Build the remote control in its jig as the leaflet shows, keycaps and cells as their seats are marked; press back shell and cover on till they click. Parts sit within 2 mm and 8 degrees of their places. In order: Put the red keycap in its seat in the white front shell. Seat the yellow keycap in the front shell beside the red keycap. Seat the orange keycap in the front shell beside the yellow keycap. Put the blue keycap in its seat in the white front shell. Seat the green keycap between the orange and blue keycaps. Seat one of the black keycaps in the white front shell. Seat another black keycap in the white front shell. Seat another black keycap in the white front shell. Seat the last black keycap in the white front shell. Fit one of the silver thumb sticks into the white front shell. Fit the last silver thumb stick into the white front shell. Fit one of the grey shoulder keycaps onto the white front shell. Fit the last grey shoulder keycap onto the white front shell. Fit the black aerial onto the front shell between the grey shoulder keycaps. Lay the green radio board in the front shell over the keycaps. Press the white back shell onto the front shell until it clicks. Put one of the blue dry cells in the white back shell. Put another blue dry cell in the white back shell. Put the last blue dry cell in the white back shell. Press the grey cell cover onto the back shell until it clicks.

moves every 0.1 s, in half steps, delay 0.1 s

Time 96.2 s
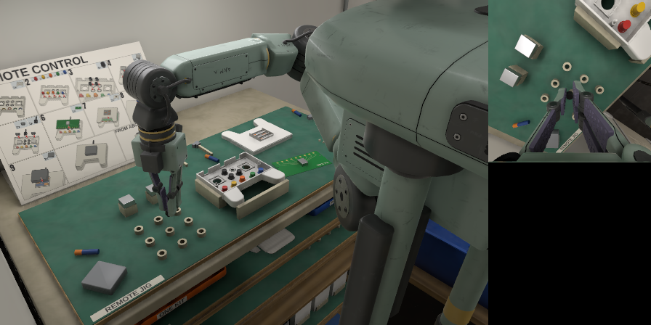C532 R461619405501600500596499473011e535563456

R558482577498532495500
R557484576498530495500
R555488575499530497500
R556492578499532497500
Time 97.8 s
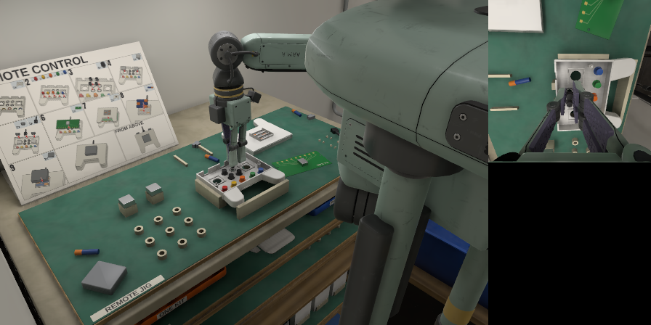C532 R491619446504600495565493425011e578567454

hold
R500504500
R498510499
R498510499
R500508500
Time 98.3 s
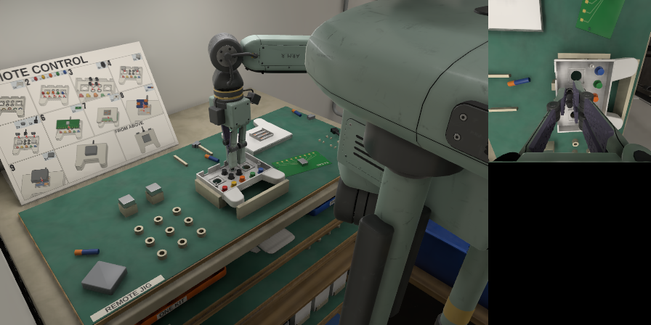C532 R491620446504600495565493425011e578568454

R500508500
R500508500
hold
R500502500
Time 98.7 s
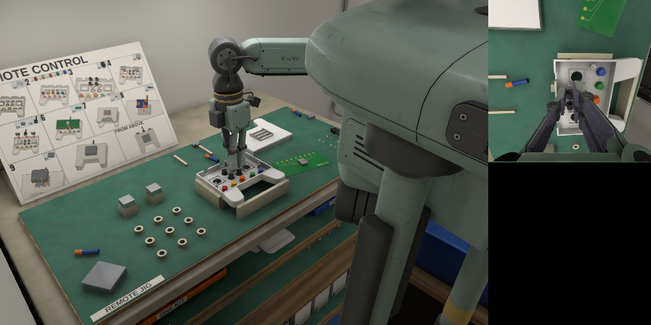C532 R491622446504600495565493425011e578568454

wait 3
R500500500500500500503
hold
R500492500
R500476500
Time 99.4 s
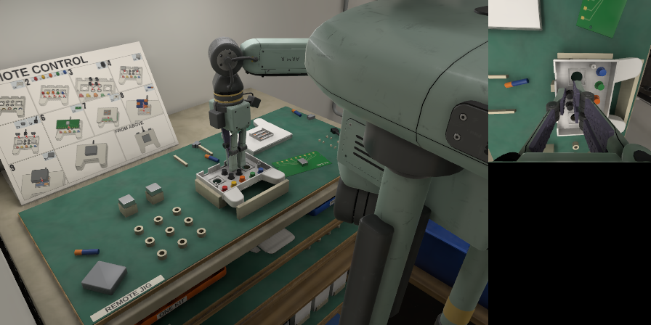C532 R491622446504600495565493425014e578569454

R491456496500494500524
R475438488500480500500e467478504
R447444472502460501500e438484514
R419470456502438501500e405496523
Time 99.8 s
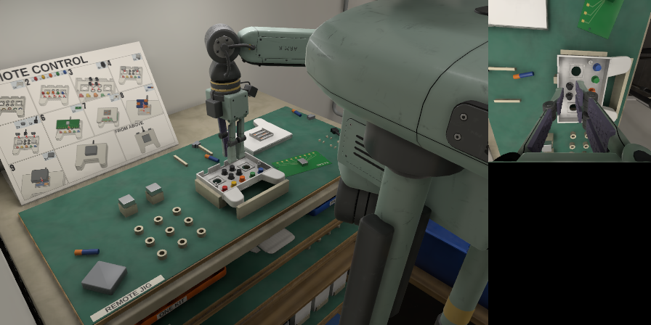C532 R489613445504600495570494429025e575565454

R399494447501420503500
R393504442501414503500
R393506442502414505500
R396506443502416505500
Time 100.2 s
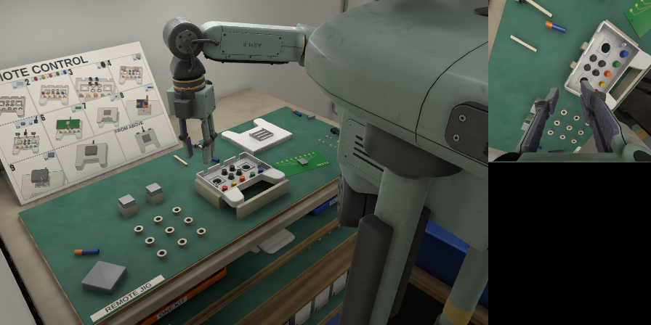C532 R469610434505600499597495474038e552565458

R398508444500418504500
R394510443497418505500e386526487
R408520451497428505500e409516483
R426532460500442504500e434498479
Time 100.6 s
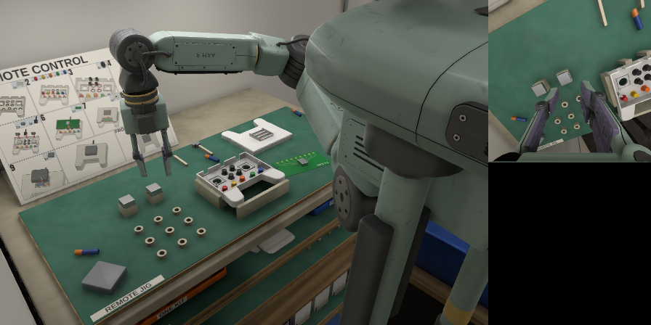C532 R447611422502600500594498535038e527569456

R447534472500458504500e456500485
R466530484498474504500
R484520492499486502500
R495510497
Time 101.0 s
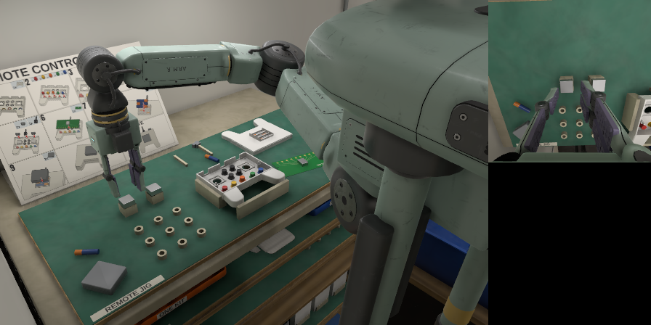C532 R435617415501600500577500564038e516570453

hold
hold
hold
hold
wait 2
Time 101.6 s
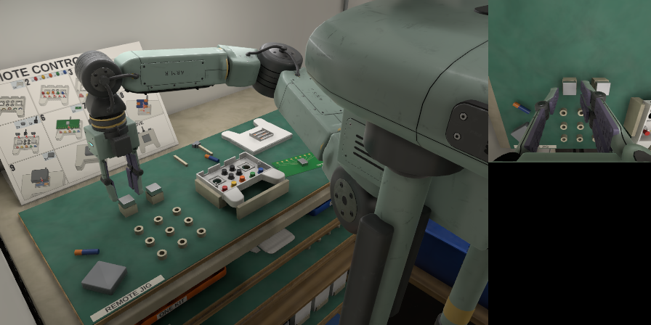C532 R434619415500600500576500565038e515570453

R500506500
R502512501
R501518503
R499518502
R500514500
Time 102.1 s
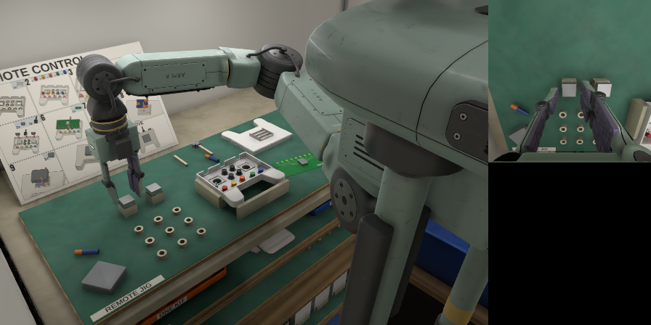C532 R435621415500600500576500565038e515571453

R501508498499500502483
R500504500
hold
hold
